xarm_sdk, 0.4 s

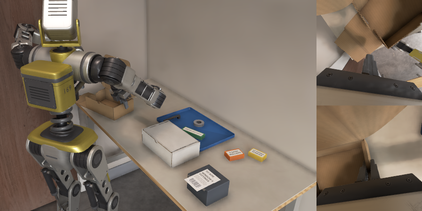R 423 -65 53, 33 -11 -94, -28 -96 1, 9. L 446 228 114, -1 -1 -100, -95 -32 1, 0. Base. Camera -962 -825 865, 82 33 -46, 38 -93 1
right.set_servo_cartesian([423.2, -65.1, 53.2, 179.5, -20.5, -16.2])
right.set_gripper_position(70)
left.set_servo_cartesian([445.7, 227.8, 114.1, 179.5, -0.4, -71.2])
left.set_gripper_position(0)
base.move(0.0, 0.0, 0.0)

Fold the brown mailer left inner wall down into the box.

right.set_servo_cartesian([400.8, -110.1, 52.2, 179.0, -20.6, -14.6])
right.set_gripper_position(50)
left.set_servo_cartesian([444.8, 222.6, 102.6, 179.4, -0.1, -57.9])
base.move(-0.1, 0.0, 0.0)
